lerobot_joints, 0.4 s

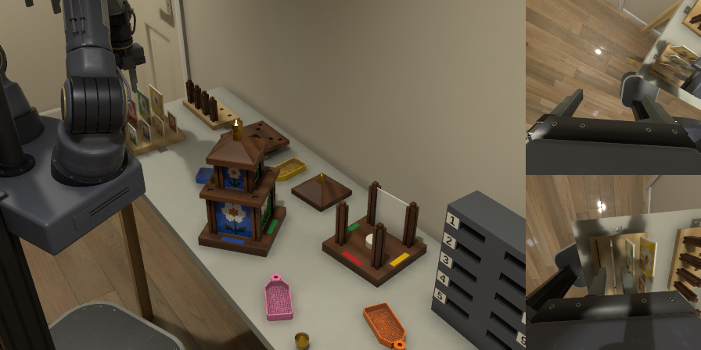R joints -54 64 -22 83 6 49 -30, 429 122 127, 0 0 -100, 92 -38 0, 26. L joints 6 8 -10 93 -19 74 -12, 401 383 334, 0 0 -100, 0 -100 0, 110. Torso joints 580. Base. Camera -635 -1119 885, 67 49 -56, 57 -82 -4
{"right_j1.pos": -53.8, "right_j2.pos": 63.8, "right_j3.pos": -21.6, "right_j4.pos": 82.6, "right_j5.pos": 5.9, "right_j6.pos": 49.3, "right_j7.pos": -30.2, "right_grip.pos": 23, "left_j1.pos": 6.0, "left_j2.pos": 7.7, "left_j3.pos": -10.3, "left_j4.pos": 93.4, "left_j5.pos": -18.6, "left_j6.pos": 74.1, "left_j7.pos": -11.8, "left_grip.pos": 100, "t1.pos": 579.7, "forward.pos": 0.0, "left.pos": 0.0, "turn_left.pos": 0.0}

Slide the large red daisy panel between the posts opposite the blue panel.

{"right_j1.pos": -53.6, "right_j2.pos": 63.7, "right_j3.pos": -21.6, "right_j4.pos": 82.8, "right_j5.pos": 5.9, "right_j6.pos": 48.9, "right_j7.pos": -30.4, "right_grip.pos": 23, "left_j1.pos": 6.0, "left_j2.pos": 7.7, "left_j3.pos": -10.3, "left_j4.pos": 93.4, "left_j5.pos": -18.6, "left_j6.pos": 74.1, "left_j7.pos": -11.8, "left_grip.pos": 100, "t1.pos": 579.7, "forward.pos": 0.0, "left.pos": 0.0, "turn_left.pos": 0.0}
